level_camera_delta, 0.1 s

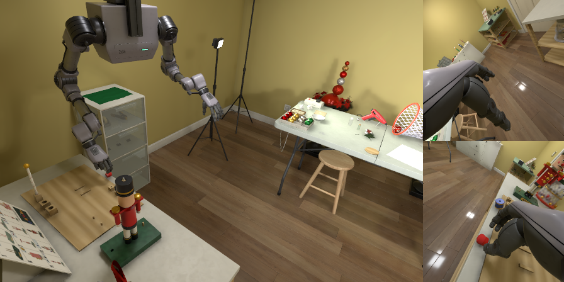R -487 837 1057, 8 99 10, 78 0 -63, 39, tips 15 20 125, 23 74 126, 5 74 126, -11 40 66, -27 38 59. L 41 659 1387, 15 99 1, -64 9 76, 96, tips 15 12 123, 26 -105 124, 5 -106 125, -16 -106 122, -40 -102 103. Base. Camera 898, 4 51 86, 100 -7 0

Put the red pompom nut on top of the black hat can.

R501504500500501500500t500500500i500500500m500500500r500500500l500500500 L500500500 B500500500
